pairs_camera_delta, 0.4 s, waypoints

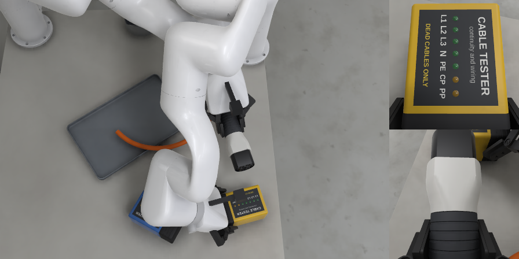R 91 -12 1122, 18 89 43, -96 24 -10, 44. L 75 200 1098, 56 17 81, 26 89 -37, 89. Camera 1134, 0 -39 -92

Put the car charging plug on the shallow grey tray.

R: position x=-22 y=-11 z=-20 rotation rx=-0.5 ry=-8.0 rz=+5.1 grip=-10 | L: position x=+0 y=-26 z=-76 rotation rx=+0.0 ry=+0.9 rz=+2.0
